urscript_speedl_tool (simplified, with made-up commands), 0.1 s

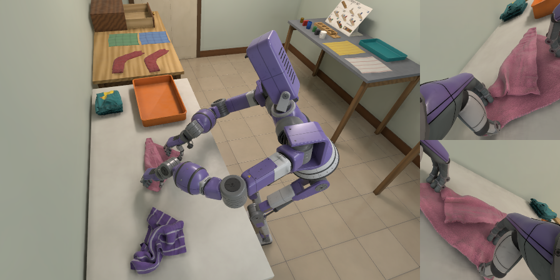R -137 1016 883, 0 100 0, -98 0 18, 47, tips 15 16 124, 21 78 125, 4 78 125, -12 78 121. L -212 1016 695, 1 100 0, 94 0 -35, 40, tips 15 -19 125, 21 -74 126, 4 -75 125, -12 -75 121. Base. Camera 1034, 4 71 70, 100 -5 0

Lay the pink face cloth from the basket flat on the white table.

right: speedl(in_tool([0.000, 0.000, 0.005, 0.00, 0.00, 0.00]), a=5)
right: rq_move(129)
right: set_thumb([0.000, 0.000, 0.000])
right: set_index([0.000, 0.000, 0.000])
right: set_middle([0.000, 0.000, 0.000])
right: set_ring([0.000, 0.000, 0.000])
left: speedl(in_tool([0.000, -0.001, 0.008, 0.00, 0.00, 0.00]), a=5)
left: rq_move(148)
left: set_thumb([0.000, 0.000, 0.000])
left: set_index([0.000, 0.000, 0.000])
left: set_middle([0.000, 0.000, 0.000])
left: set_ring([0.000, 0.000, 0.000])
set_base([0.000, 0.000, 0.00])
